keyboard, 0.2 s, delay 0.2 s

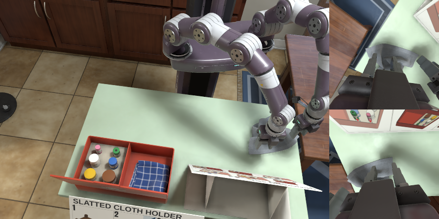R 444 1056 580, 0 100 0, -100 0 -1, 44. L 589 1028 624, 0 100 0, -95 0 -30, 41. Base. Camera 1155, 2 81 58, 100 -3 0

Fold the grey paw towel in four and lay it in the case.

R> d1 L> d15 f19 w8 q7 z3
